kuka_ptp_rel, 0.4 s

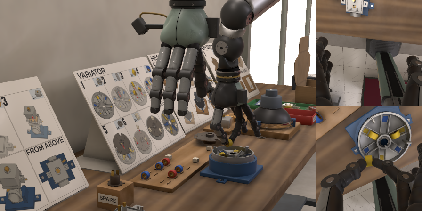R joints 119 31 -122 117 -68 16 -70, 464 -166 969, -2 -6 -100, -48 -88 6, 8, tips 0 -13 145, 23 83 143, 0 12 146, -23 83 143. L joints -22 137 46 125 -72 41 -111, 414 255 1152, 0 0 -100, 0 -100 0, 126, tips 0 76 145, 23 -74 147, 0 -74 147, -23 -74 147. Torso joints 733. Base. Camera 110 1018 1309, 41 -89 -21, -91 -42 0

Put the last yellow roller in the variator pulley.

R: PTP_REL {A1 -0.60, A2 4.42, A3 -1.29, A4 4.40, A5 -0.14, A6 -2.89, A7 3.40}
R: GRIP(0.0)
L: PTP_REL {A1 -0.03, A2 -0.02, A3 -0.05, A4 -0.05, A5 0.00, A6 -0.03, A7 -0.07}
